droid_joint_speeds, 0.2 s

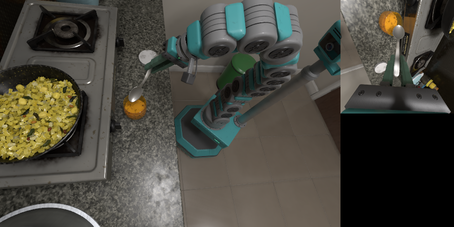R joints 48 0 -8 11 3 34 99, 395 -273 1009, 24 -55 -80, 56 -60 57, 14. Torso joints 203. Camera 660 -54 1432, -40 -16 -90, -64 76 15

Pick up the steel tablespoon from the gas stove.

[-0.01, -0.01, -0.03, 0.04, 0.00, -0.03, -0.01, 0.90, 0.000]
